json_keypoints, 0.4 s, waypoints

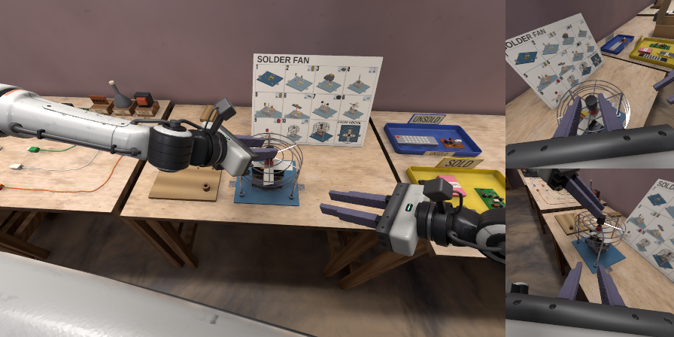R 418 -104 138, 36 74 -57, 90 -44 0, 34. L 510 70 185, 68 -48 -56, -58 -81 -1, 37. Base. Head 13 51. Camera 144 17 561, 61 14 -78, 23 -97 0
{"right": {"points": [374.4, -192.2, 206.8, 393.6, -91.9, 138.1, 442.3, -115.9, 138.2]}, "left": {"points": [429.2, 127.2, 252.1, 493.6, 46.5, 184.8, 527.1, 93.0, 185.4]}, "base": [0.0, 0.0, 0.000], "head": [0.232, 0.895]}

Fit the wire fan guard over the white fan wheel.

{"right": {"points": [375.1, -191.4, 206.5, 394.3, -91.2, 137.8, 443.0, -115.2, 137.9]}, "left": {"points": [437.6, 198.0, 275.8, 502.2, 117.0, 208.9, 535.6, 163.5, 209.3]}, "base": [-0.1, 0.0, 0.000], "head": [0.230, 0.894]}
